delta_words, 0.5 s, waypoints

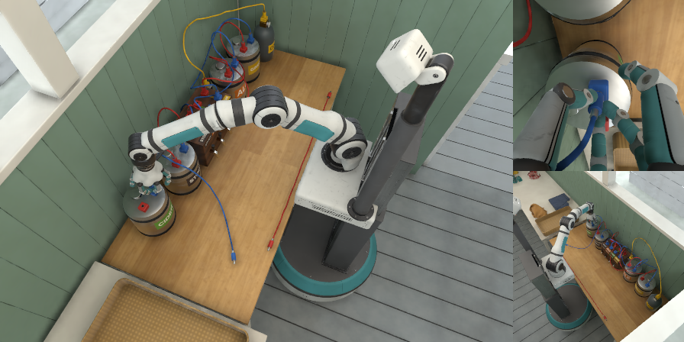R -381 1163 630, -10 99 -1, 15 0 -99, 10, tips 0 -16 146, 50 -16 152, 6 9 146, -7 11 146, -69 -23 154. Base. Camera 1395, 0 86 51, 100 0 0

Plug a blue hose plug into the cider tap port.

R up 1 close 10t500523492i488504495m488484487r511484487l512504500 B500499500
